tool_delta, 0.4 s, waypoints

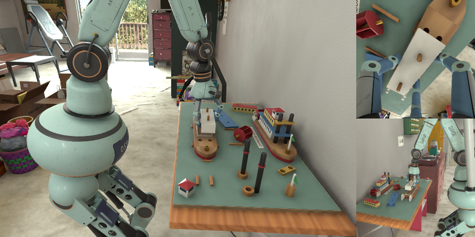R 109 358 787, 13 99 -2, -99 13 6, 69, tips 0 -38 148, 38 24 148, -37 24 148. Base. Camera 451, 1 42 91, 100 -1 0

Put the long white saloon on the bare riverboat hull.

R474513509500499496485t500510498i496494499m504494499
